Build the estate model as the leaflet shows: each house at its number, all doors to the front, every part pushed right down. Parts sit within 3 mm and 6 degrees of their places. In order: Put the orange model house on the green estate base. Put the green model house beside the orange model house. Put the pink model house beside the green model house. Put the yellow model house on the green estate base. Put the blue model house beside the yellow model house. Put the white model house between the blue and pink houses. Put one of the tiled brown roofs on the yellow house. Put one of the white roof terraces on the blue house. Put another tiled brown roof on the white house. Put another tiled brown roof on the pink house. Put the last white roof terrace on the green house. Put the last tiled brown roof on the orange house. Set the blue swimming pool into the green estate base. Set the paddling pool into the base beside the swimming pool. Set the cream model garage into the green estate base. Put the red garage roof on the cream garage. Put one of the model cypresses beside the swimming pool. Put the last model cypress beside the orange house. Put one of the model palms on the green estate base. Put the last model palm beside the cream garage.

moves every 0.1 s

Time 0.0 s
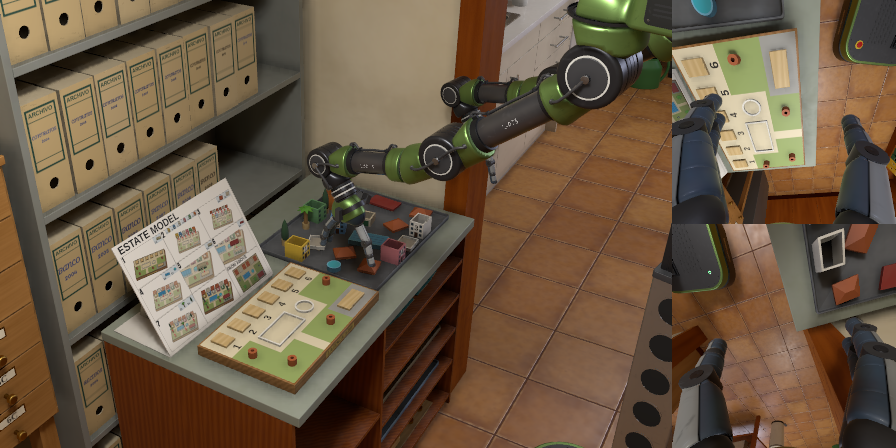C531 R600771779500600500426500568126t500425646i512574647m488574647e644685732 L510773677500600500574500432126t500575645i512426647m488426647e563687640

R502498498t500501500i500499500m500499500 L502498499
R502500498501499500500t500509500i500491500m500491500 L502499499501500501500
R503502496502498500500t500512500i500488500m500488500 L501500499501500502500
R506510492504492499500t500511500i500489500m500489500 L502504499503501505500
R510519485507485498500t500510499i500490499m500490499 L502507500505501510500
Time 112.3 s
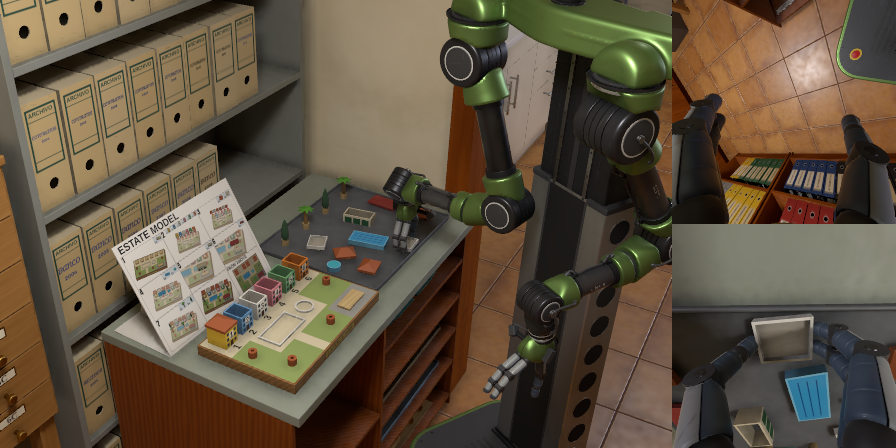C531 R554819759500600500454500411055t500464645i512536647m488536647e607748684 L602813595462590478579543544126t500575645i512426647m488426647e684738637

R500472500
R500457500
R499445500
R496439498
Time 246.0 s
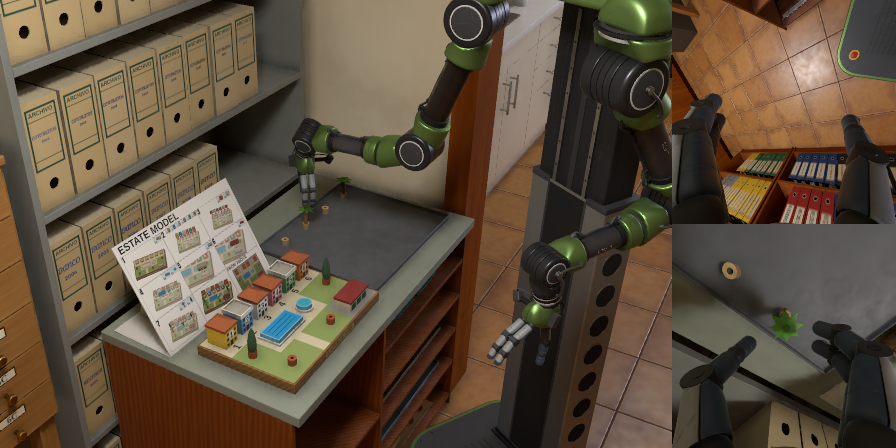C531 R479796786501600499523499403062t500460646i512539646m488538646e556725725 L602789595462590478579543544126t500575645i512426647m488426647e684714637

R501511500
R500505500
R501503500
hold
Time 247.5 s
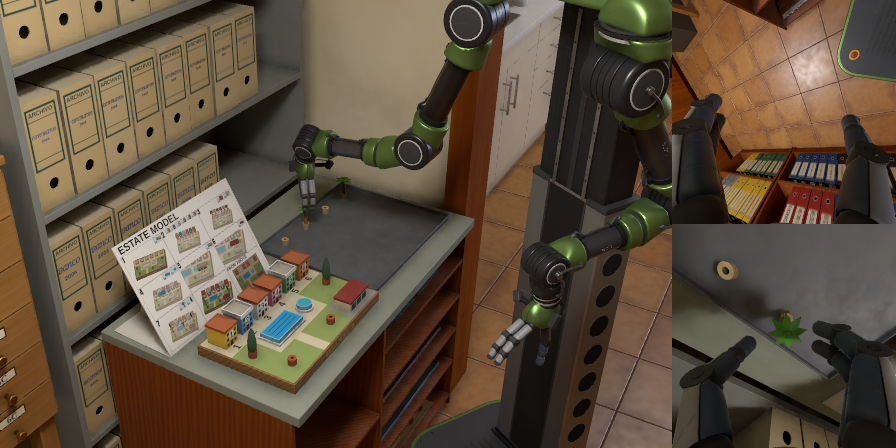C531 R479800786501600499523499403062t500460646i512539646m488538646e555725725 L602789595462590478579543544126t500575645i512426647m488426647e684714637

R500506499501500501500
R500514499
R500528499
R500538499t500504500i500496500m500496500
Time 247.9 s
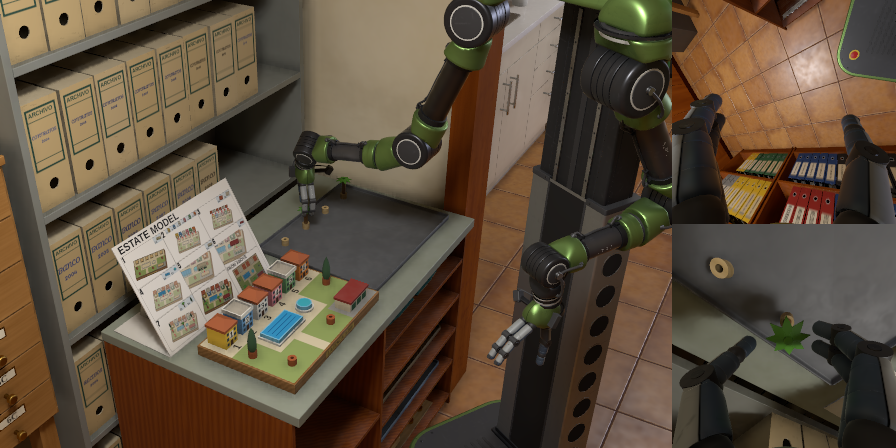C531 R479806786500600500523500403062t500460646i512539646m488538646e554725726 L602789595462590478579543544126t500575645i512426647m488426647e684714637

R501536499t500508500i500493500m500494500
R501526499t500504499i500497500m500497500
R501513499t500502500i500498500m500498500
R501505499t500505500i500495500m500495500
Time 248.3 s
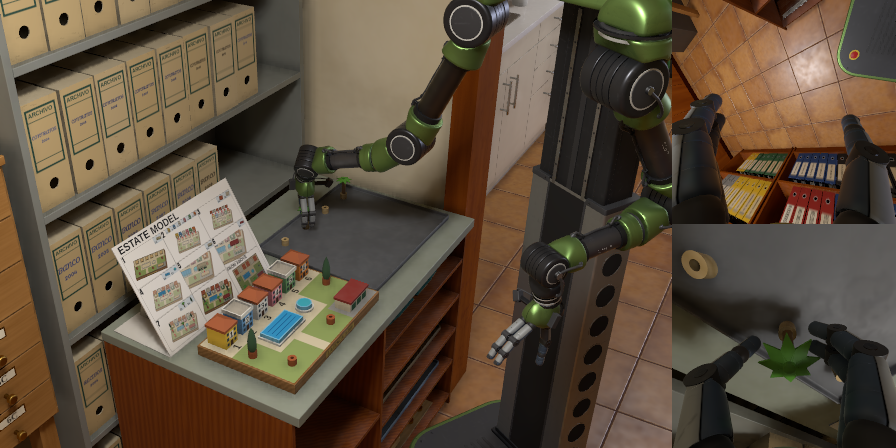C531 R479815786500600500523500403052t500465645i512534646m488534646e550723728 L602789595462590478579543544126t500575645i512426647m488426647e684714637

Rt500505500
Rt500505500i500495500
Rt500505500i500495500m500496500
Rt500505500i500495500m500496500
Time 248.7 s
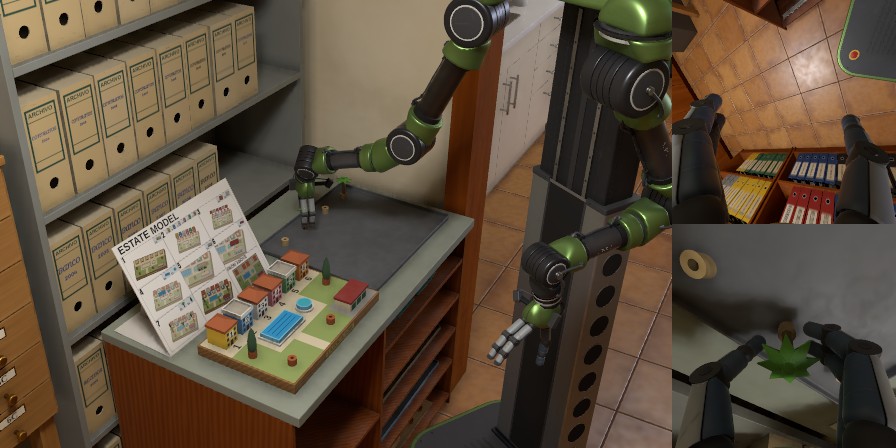C531 R479815786500600500523500403040t500472645i512528646m488529646e550723728 L602789595462590478579543544126t500575645i512426647m488426647e684714637

Rt500505500i500495500m500496500
Rt500505500i500495500m500496500
Rt500504500i500495500m500496500
Rt500504500i500495500m500496500
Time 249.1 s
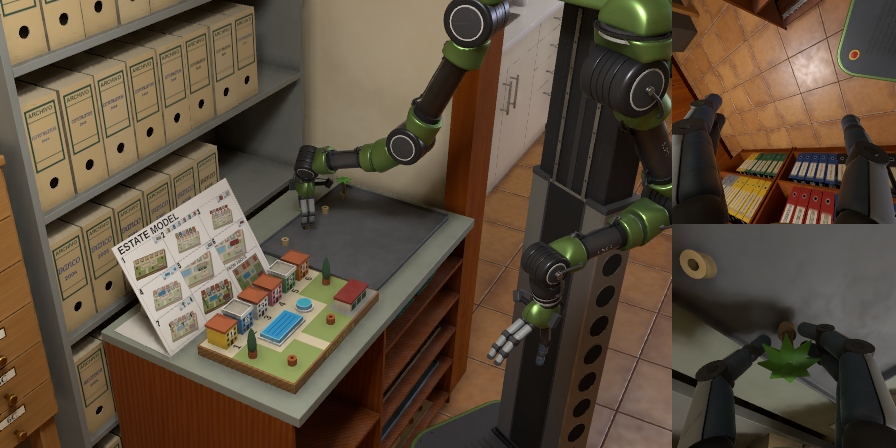C531 R479815786500600500523500403029t500477645i512522646m488524646e550723728 L602789595462590478579543544126t500575645i512426647m488426647e684714637

Rt500504500i500495500m500496500
Rt500504500i500495500m500496500
Rt500504500i500495500m500496500
Rt500504500i500495500m500496500
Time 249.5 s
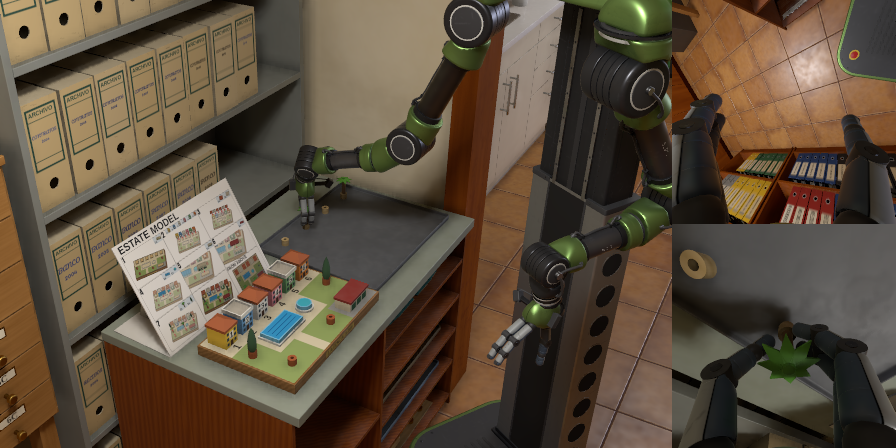C531 R479815786500600500523500403019t500482645i512517646m488520646e550723728 L602789595462590478579543544126t500575645i512426647m488426647e684714637

Rt500504500i500495500m500496500
Rt500504500i500495500m500496500
Rt500504500i500495500m500496500
Rt500504500i500495500m500496500
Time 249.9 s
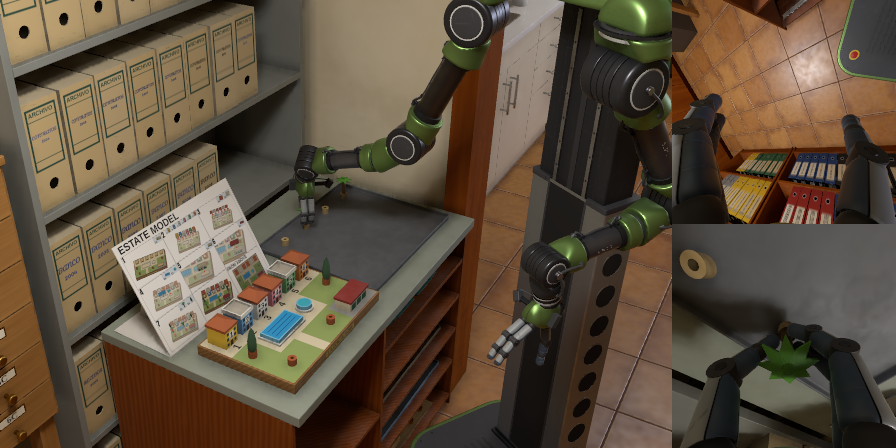C531 R479815786500600500523500403009t500487645i512511647m488515646e550723728 L602789595462590478579543544126t500575645i512426647m488426647e684714637

Rt500504500i500495500m500496500
Rt500504500i500495500m500496500
Rt500505500i500495500m500496500
Rt500499500m500496500
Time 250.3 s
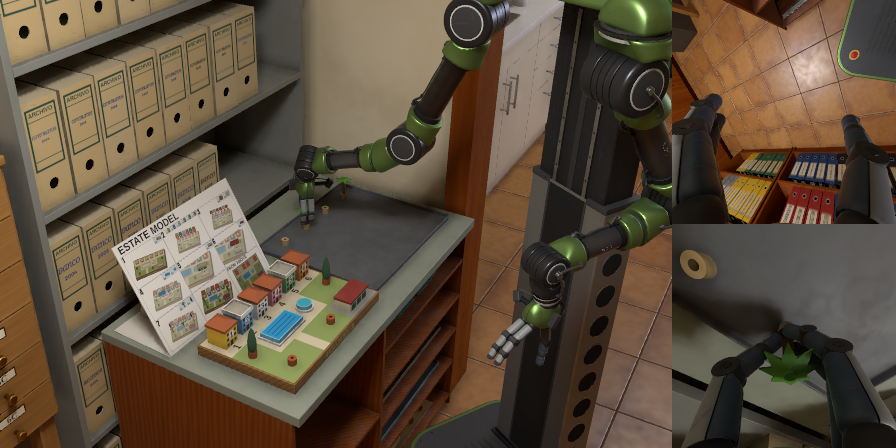C531 R479815786500600500523500403002t500490646i512507647m488512647e550723728 L602789595462590478579543544126t500575645i512426647m488426647e684714637

Rt500501499i500498499m500499500
Rt500504498i500497498m500498499
Ri500498499m500499499
Rm500498499
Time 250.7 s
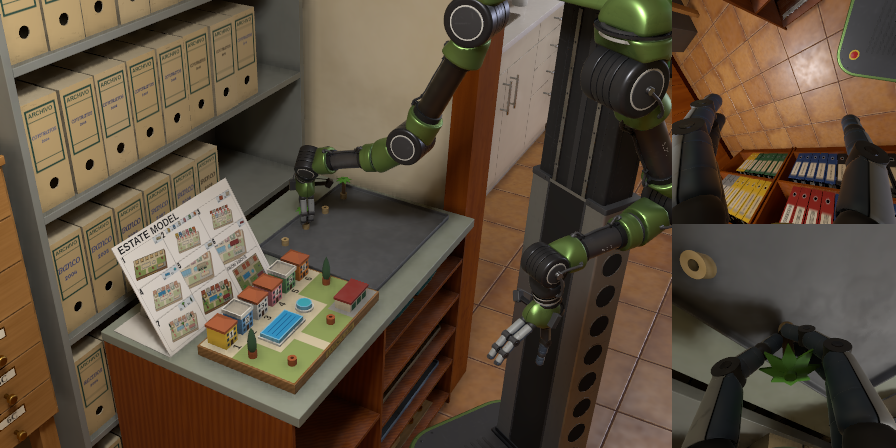C531 R479815786500600500523500403001t500491645i512506646m488511646e550723728 L602789595462590478579543544126t500575645i512426647m488426647e684714637

hold
Rm500497499
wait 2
R501494499
R501487499
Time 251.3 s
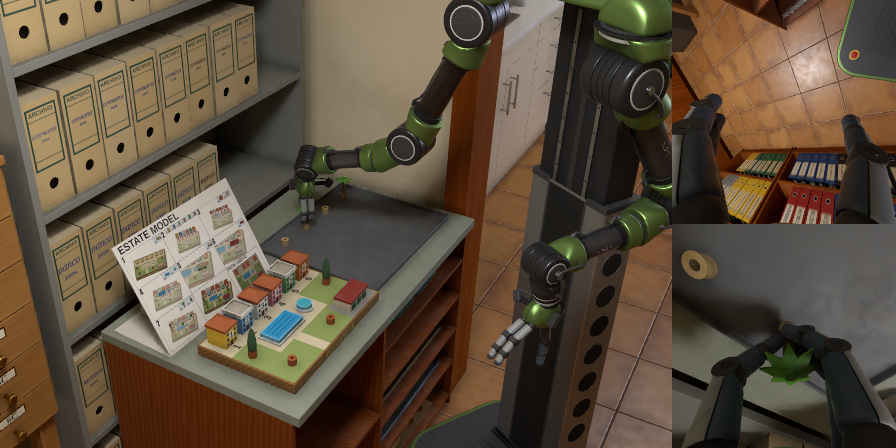C531 R479814786500600500523500403000t500491645i512505646m488511646e551723728 L602789595462590478579543544126t500575645i512426647m488426647e684714637

R500472494500499500500
R500457485500498500500
R500444466500495500500
R500439447500492500500
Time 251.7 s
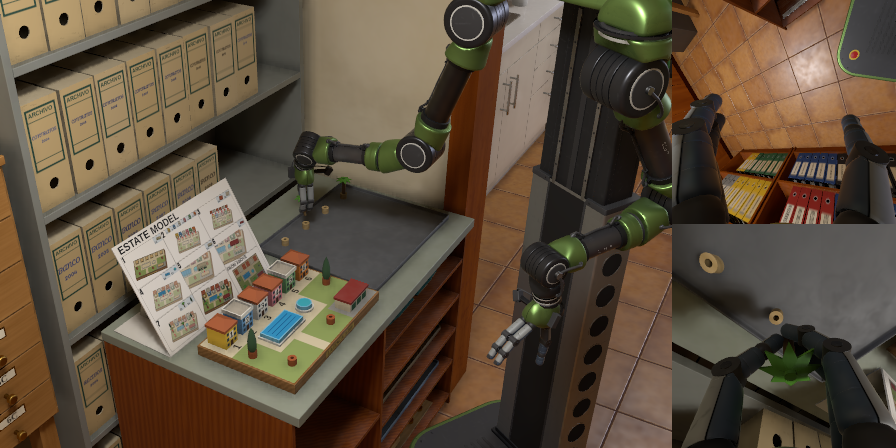C531 R479800779500600500526501404000t500491645i512505646m488511646e556726723 L602789595462590478579543544126t500575645i512426647m488426647e684714637

R500444431500490500500
R500454424500489500500
R499470421499489500500
R498484421499489499500
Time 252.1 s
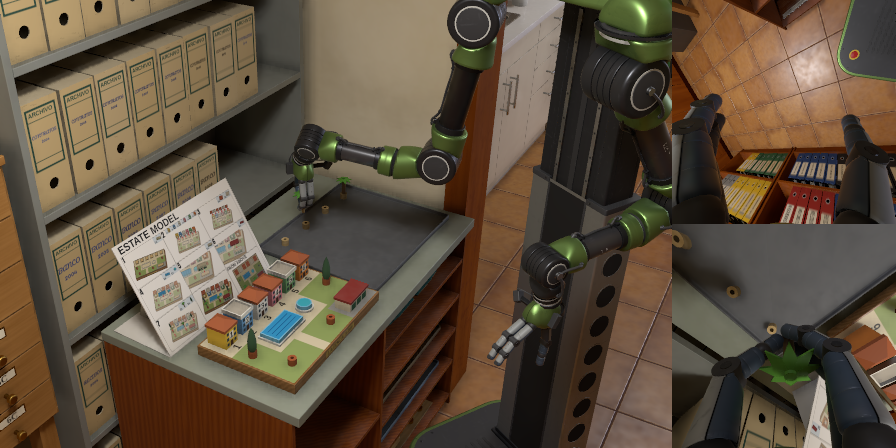C531 R478785754499600501538501408000t500491645i512505646m488511646e567729713 L602789595462590478579543544126t500575645i512426647m488426647e684714637

R498494420499489499500
R498499420499489500500
R499500420499488500500
R499500421499488500500
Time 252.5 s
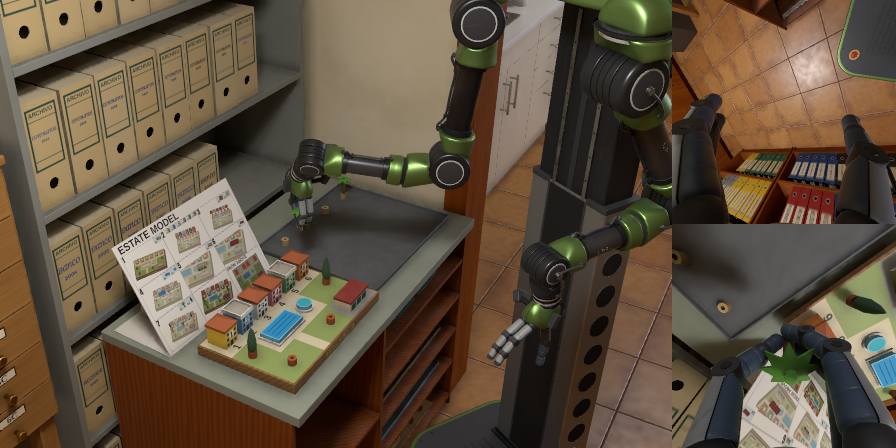C531 R478784727499600501550501413000t500491645i512505646m488511646e573730709 L602789595462590478579543544126t500575645i512426647m488426647e684714637

R499500421499488500500
R499500421499489500500
R498501420499489500500
R498501420499489500500
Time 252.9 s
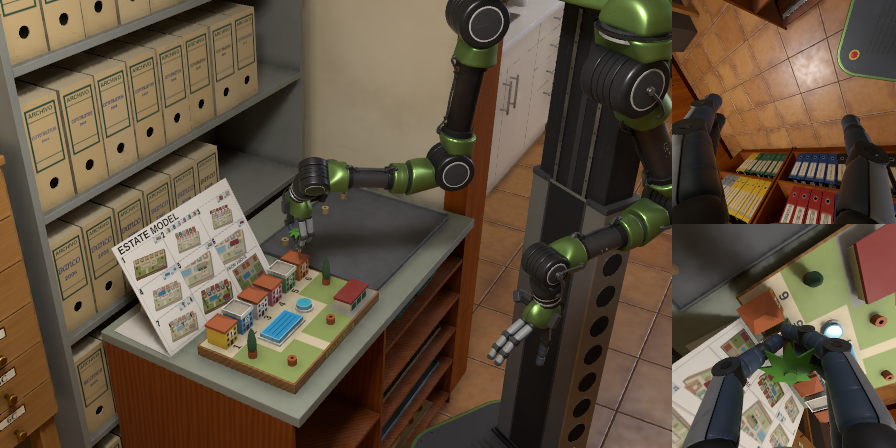C531 R478784701499600501561501421000t500491645i512505646m488511646e573730707 L602789595462590478579543544126t500575645i512426647m488426647e684714637

R498500420499488500500
R498500420499488499500
R498500420499488499500
R498500421499489500500
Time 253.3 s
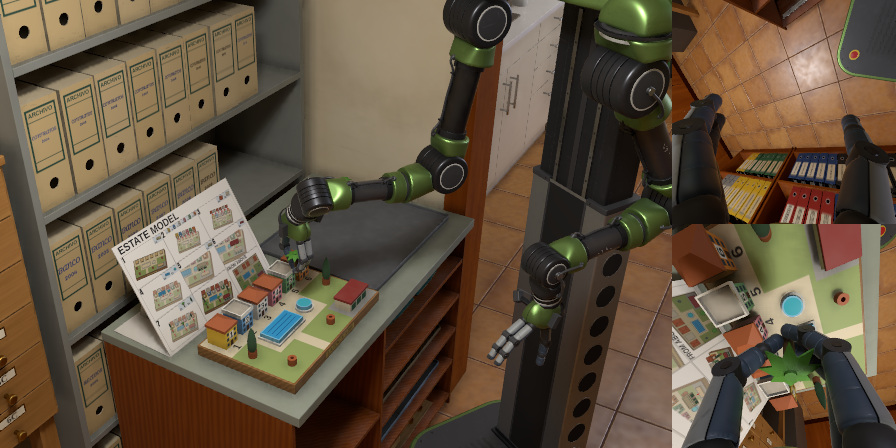C531 R477784674500600501572501430000t500491645i512505646m488511646e567729702 L602789595462590478579543544126t500575645i512426647m488426647e684714637

R499500421499489500500
R499500421499489500500
R499500421499489500500
R499501422499489500500
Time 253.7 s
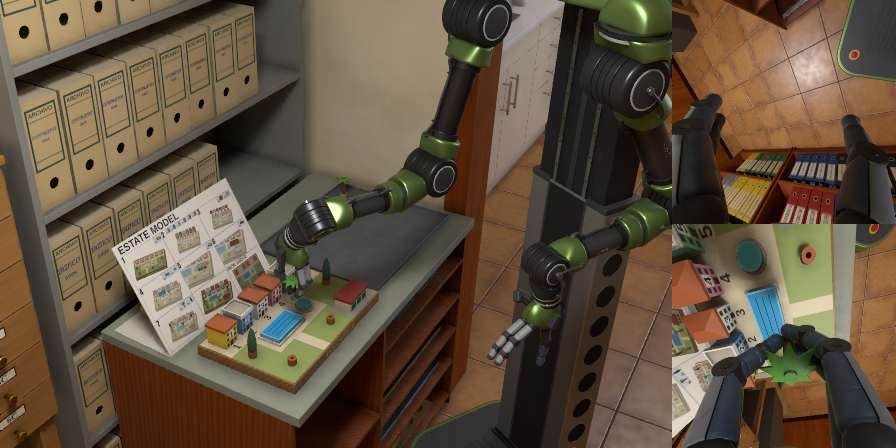C531 R477785647500600501580501440000t500491645i512505646m488511646e559726691 L602789595462590478579543544126t500575645i512426647m488426647e684714637

R499509425499489500500
R499520430499490500500m500496498
R500534446499492500500
R500543465499494500500
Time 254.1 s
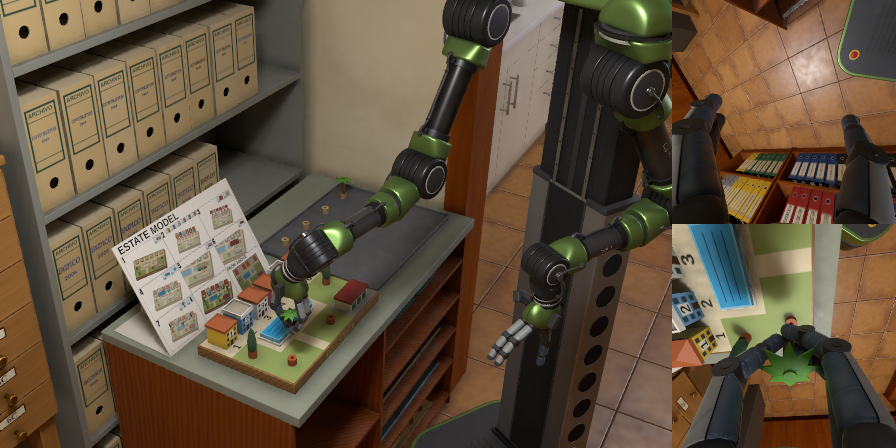C531 R476793624500600501586500449000t500491645i512505646m488511646e551720677 L602789594462590478579543544126t500575645i512426647m488426647e684714637

R501539484
R501527495
R501515500
R500508501
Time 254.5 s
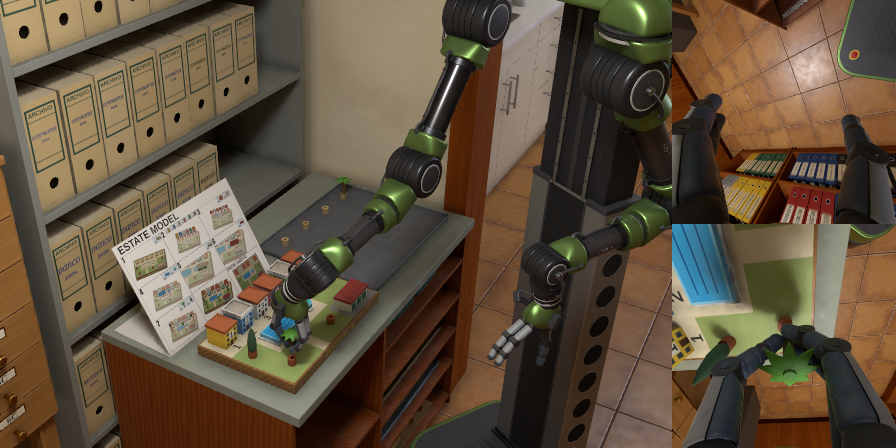C531 R476802621500600500587500451000t500491645i512505646m488511646e547716672 L602789594462590478579543544126t500575645i512426647m488426647e684714637

R500504501
R500502501
hold
hold
hold
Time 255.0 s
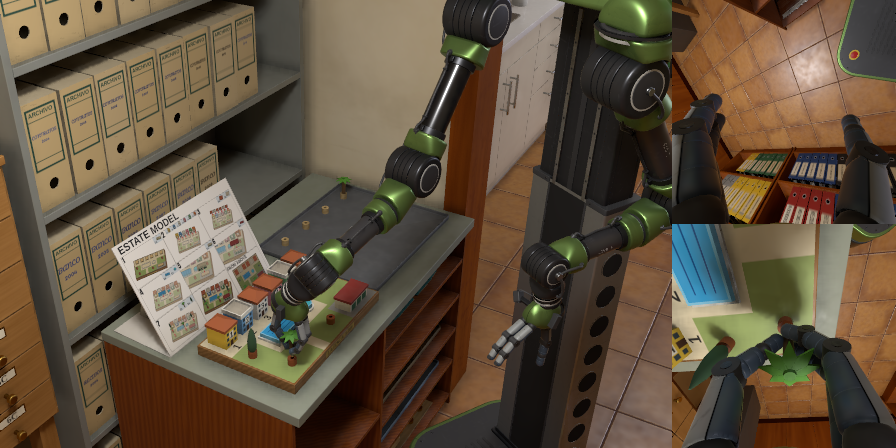C531 R476803621500600500587500451000t500491645i512505646m488511646e547716671 L602789594462590479579543544126t500575645i512426647m488426647e684714637

hold
hold
R501500502
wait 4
R500500502497500502500
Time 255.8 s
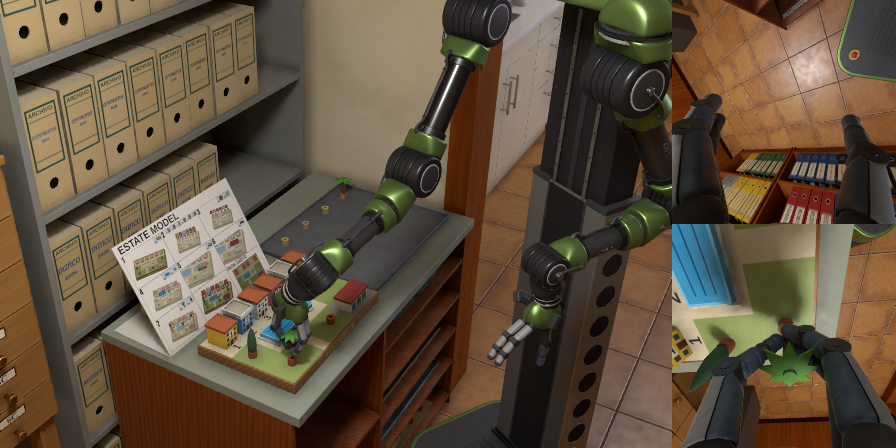C531 R476803622500600500587500451000t500491645i512505646m488511646e547716672 L602789594462590478579543544126t500575645i512426647m488426647e684714637

R500501503495500504500
R500501503495500504500
hold
R500502501
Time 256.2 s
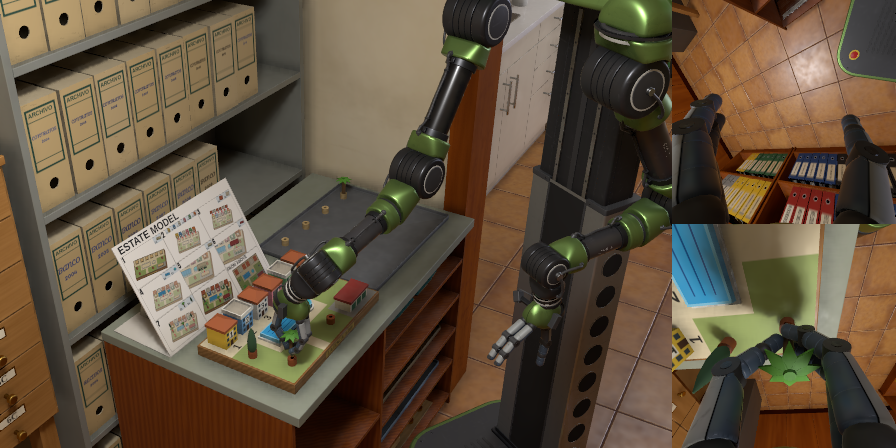C531 R476804622496600495587501451000t500491645i512505646m488511646e550718675 L602789595462590478579543544126t500575645i512426647m488426647e684714637

R500504500
R501506500
R501506500
R501506501
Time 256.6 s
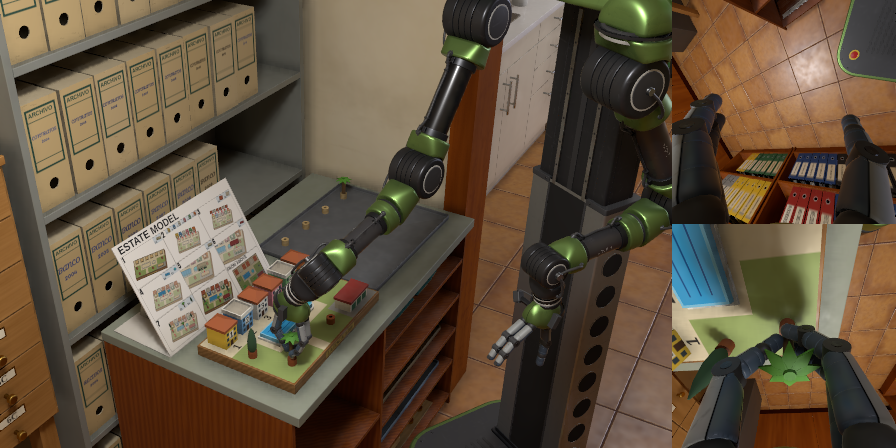C531 R476806622496600495587501451000t500491645i512505646m488511646e549718674 L602789594462590479579543544126t500575645i512426647m488426647e684714637

R501506501
R501506501
R500506501
hold
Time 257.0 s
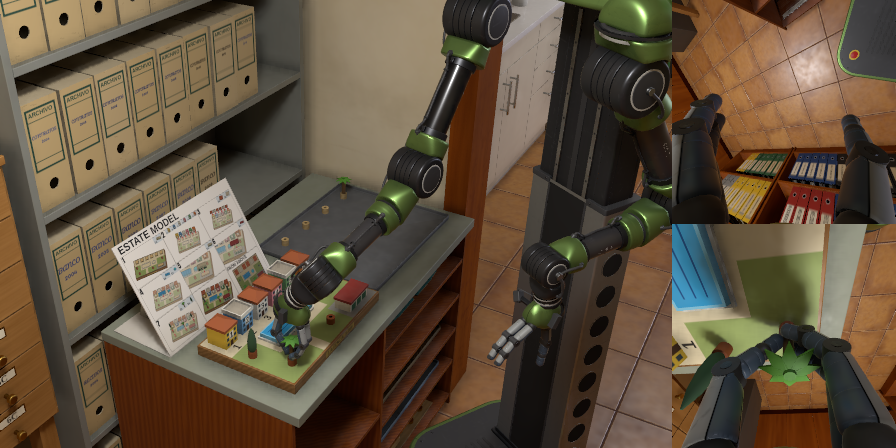C531 R476808622496600495587501451000t500491645i512505646m488511646e548717673 L602789594462590478579543544126t500575645i512426647m488426647e684714637

R500502501
R501501501
hold
Rt500502499i500501500m500497499
hold
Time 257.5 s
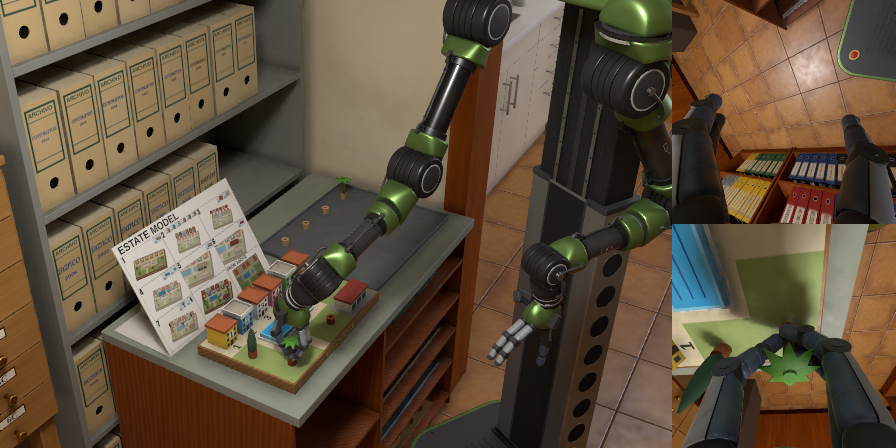C531 R476808622496600495587501451000t500491645i512505646m488511646e548717673 L602789594462590478579543544126t500575645i512426647m488426647e684714637

hold
Rt500501500i500500501m500498500
Rt500500501i500499500m500499500
Rt500498500i500501500m500501500
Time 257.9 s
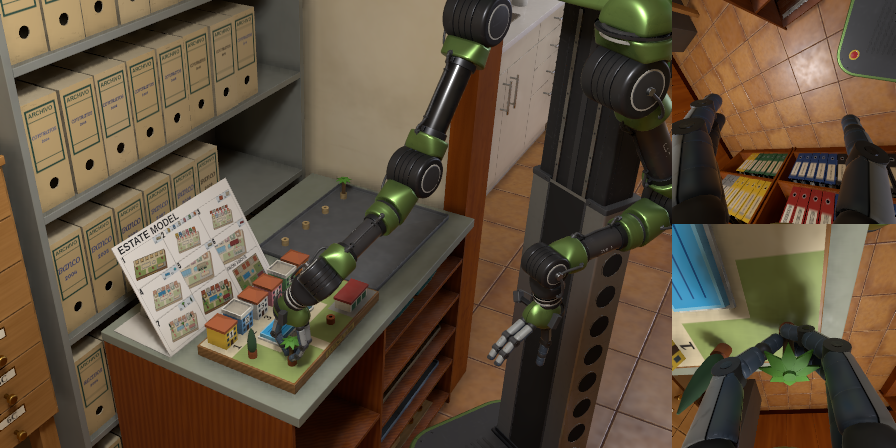C531 R476808622496600495587501451000t500490646i512505646m488511646e548717673 L602789594462590479579543544126t500575645i512426647m488426647e684714637

Rt500497500i500503500m500503500
Rt500496499i500505500m500504499
Rt500492500i500514501m500509500
Rt500484500i500520501m500520500
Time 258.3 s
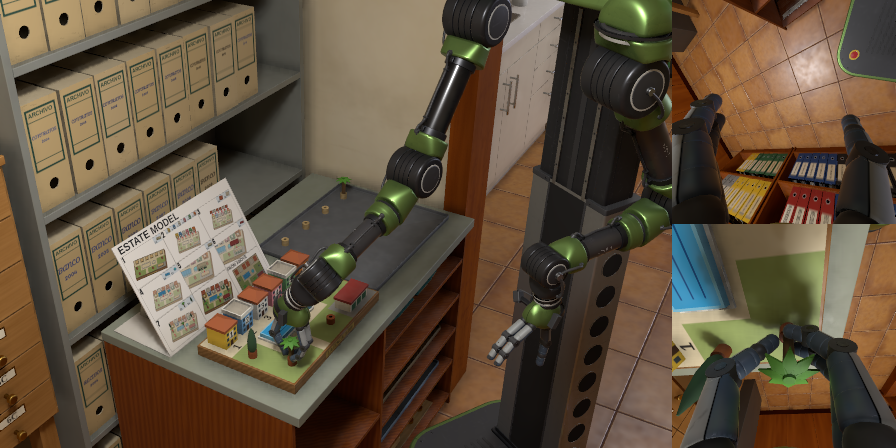C531 R476809622496600495587501451013t500484645i512510645m488517646e548717673 L602789594462590478579543544126t500575645i512426647m488426647e684714637

Rt500484501i500528501m500521501
Ri500527500m500511500
Ri500510500m500501500
Ri500499500
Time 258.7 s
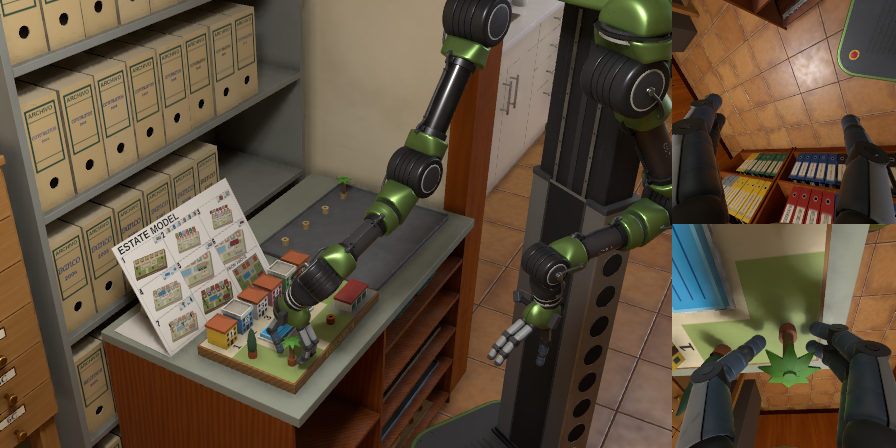C531 R476809622496600495587501451045t500471646i512535646m488531646e548717673 L602789594462590478579543544126t500575645i512426647m488426647e684714637

Ri500494501
R500498500501500499500t500489500i500505501m500508501
R501495498504500497500m500509500
R501490497505500496500i500507500
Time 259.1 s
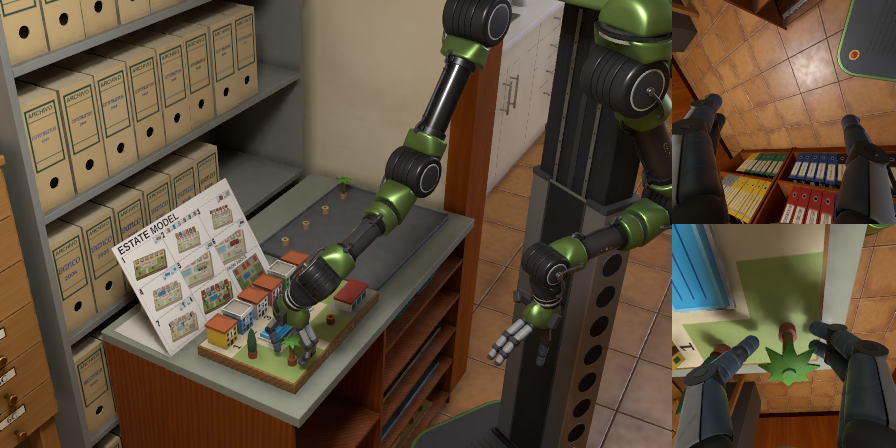C531 R476808622498600497587501451058t500462646i512537647m488537647e547716672 L602789595462590478579543544126t500575645i512426647m488426647e684714637

R501484498504500497500
R501479500
R501475501m500501500
R501474501
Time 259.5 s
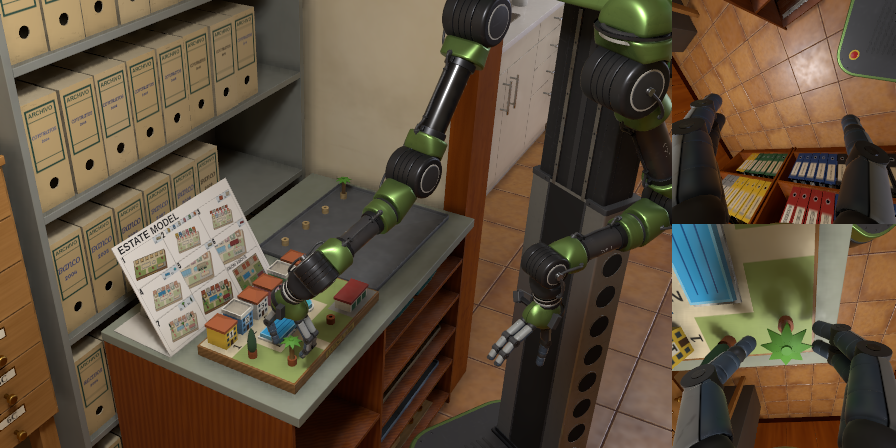C531 R476801622500600500587500451062t500460646i512539647m488539646e547716672 L602789594462590479579543544126t500575645i512426647m488426647e684714637

R502477501
R501476504
R502471510500501499500
R504472525500503500500
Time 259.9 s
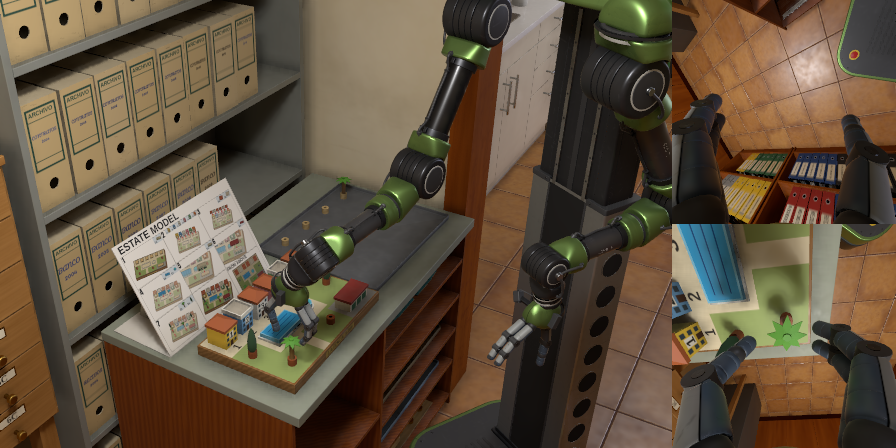C531 R476792623500600500587500450062t500460646i512539647m488539646e550718675 L602789594462590479579543544126t500575645i512426647m488426647e684714637

R508479545500505500500
R511490564500507500500
R513496575500509500500
R514499581501509500500
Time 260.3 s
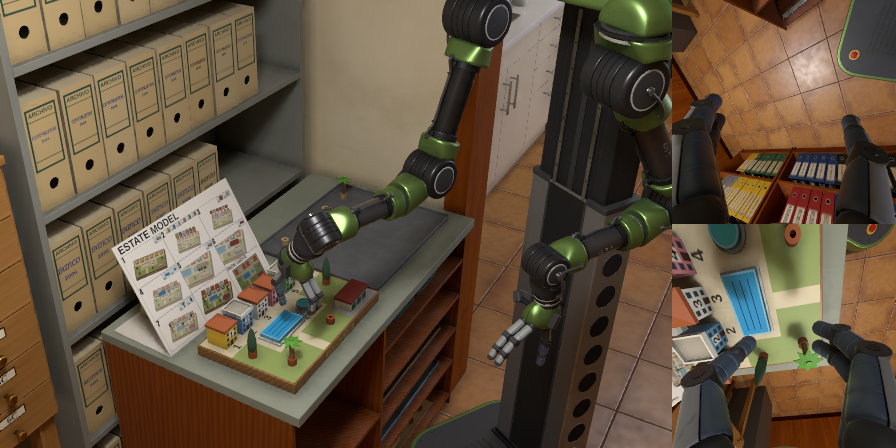C531 R480788644500600499582500443062t500460646i512539647m488539646e558725688 L602789595462590479579543544126t500575645i512426647m488426647e684714637

R514500582501509500500
R514500582501509500500
R514500581500509500500
R515500581500509500500
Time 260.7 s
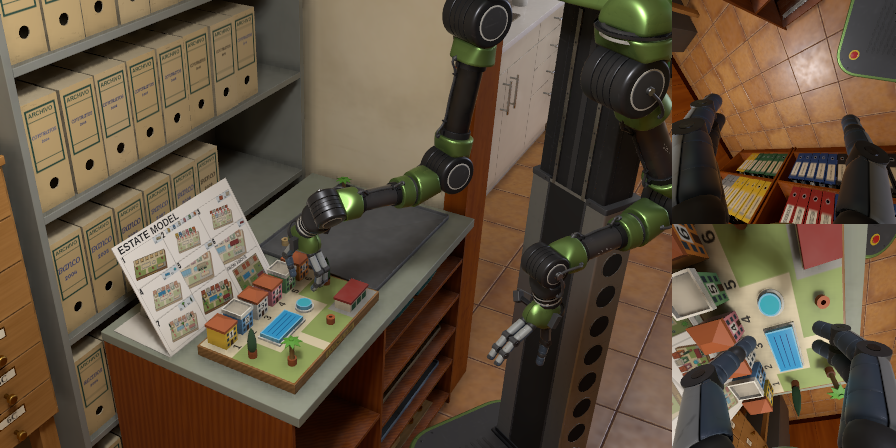C531 R484788672500600499576500435062t500460646i512539647m488539646e571730702 L602789595462590479579543544126t500575645i512426647m488426647e684714637

R514500581501509500500
R514500581501510500500
R514500581501510500500
R514500581501510500500
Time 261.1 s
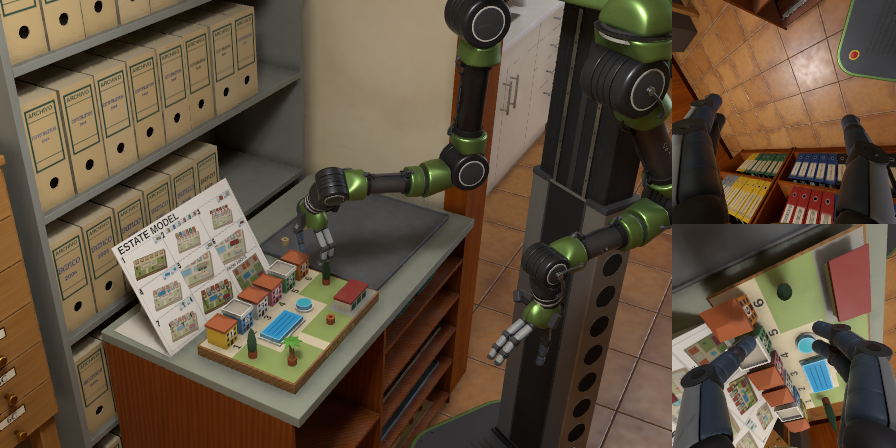C531 R488788700500600499568499427062t500460646i512539647m488539646e582731709 L602789595462590478579543544126t500575645i512426647m488426647e684714637

R514500581501509500500
R514500581501509500500
R514500581501509500500
R514500581501509500500
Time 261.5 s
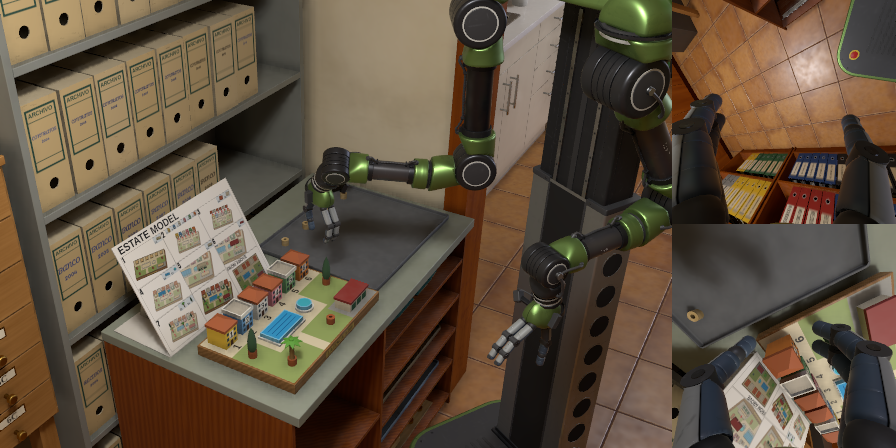C531 R492789727500600499560499420062t500460646i512539647m488539646e588730709 L602789595462590478579543544126t500575645i512426647m488426647e684714637

R513499582502509500500
R513499582502509500500
R513500582501509500500
R513500582501509500500
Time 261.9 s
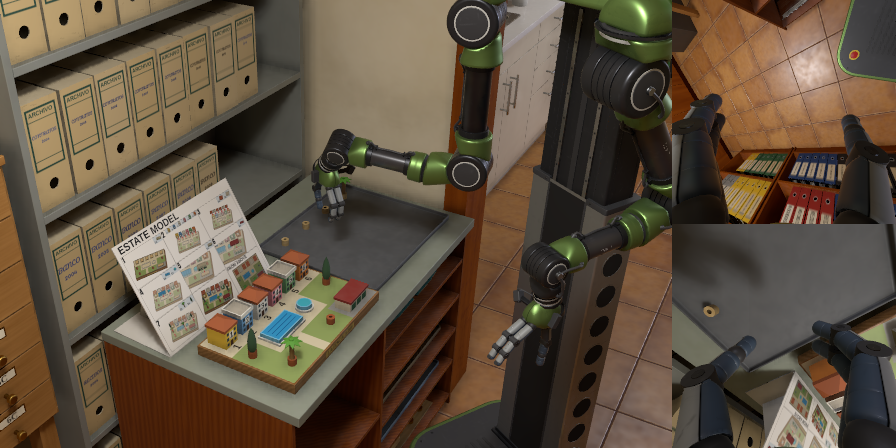C531 R497788755500600499551499414062t500460646i512539647m488539646e586730707 L602789595462590478579543544126t500575645i512426647m488426647e684714637

R513500582501509500500
R513499582502509500500
R513499582502509500500
R513499582501510500500
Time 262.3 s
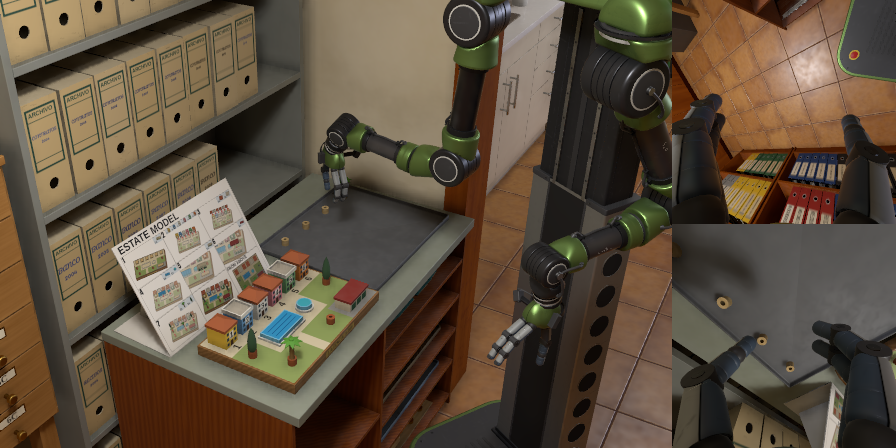C531 R501788783500600499541499409062t500460646i512539647m488539646e577730712 L602789595462590478579543544126t500575645i512426647m488426647e684714637

R513499582501510500500
R513499582501509500500
R513499581501509500500
R513499580501509500500
